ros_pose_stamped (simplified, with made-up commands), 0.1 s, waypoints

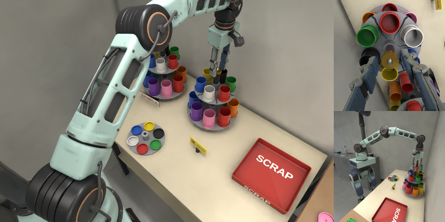R 654 225 288, 0 0 -100, -99 -12 0, 45. Base. Camera 114 -249 905, 33 53 -78, 81 -58 -6
pose: {position: {x: 0.6535, y: 0.2254, z: 0.2881}, orientation: {x: 0.749, y: -0.662, z: -0.001, w: 0.001}}
gripper: {position: 0.0452}
base: {forward: 0.0000, left: 0.0000, turn_left: 0.000}

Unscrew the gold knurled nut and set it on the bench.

pose: {position: {x: 0.6525, y: 0.2264, z: 0.2874}, orientation: {x: 0.463, y: -0.886, z: 0.001, w: 0.002}}
base: {forward: 0.0007, left: 0.0007, turn_left: 0.000}
